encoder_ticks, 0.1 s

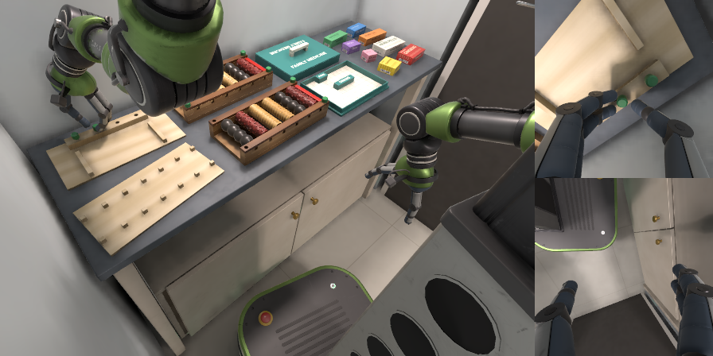R joints -5 -31 92 0 -89 0, 176 -211 725, 21 2 -98, 97 10 21, 126, tips 0 -75 146, 12 74 147, -12 74 147. L joints 16 19 63 -33 -56 -124, 586 421 845, -1 0 -100, 49 87 -1, 19, tips 0 19 146, 12 -17 146, -12 -17 146. Torso joints 756. Base. Camera -121 314 1350, 57 -31 -76, -43 -90 5
1986,1691,3096,2048,1040,2043,126,0,-75,146,12,74,147,-12,74,147,2235,2264,2765,1678,1413,641,19,0,19,146,12,-17,146,-12,-17,146,756,0,0,2048

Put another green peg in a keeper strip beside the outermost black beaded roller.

1986,1691,3096,2048,1040,2043,126,0,-75,146,12,74,147,-12,74,147,2235,2267,2749,1673,1424,649,20,0,19,146,12,-18,146,-12,-18,147,756,0,0,2048
